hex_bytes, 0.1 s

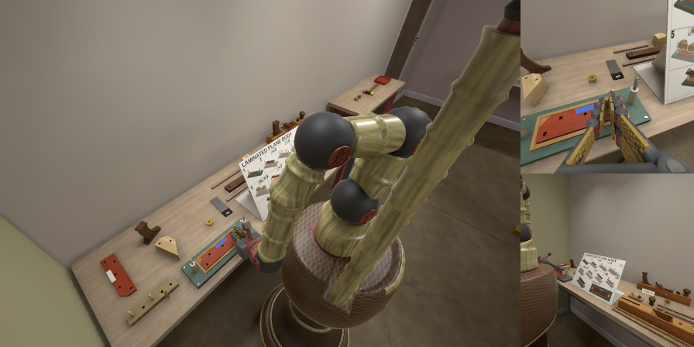R -82 830 521, -44 58 68, 85 2 53, 6. Base. Camera 914, 1 69 72, 100 -2 0

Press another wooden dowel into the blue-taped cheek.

800800800800800800FF7800800800
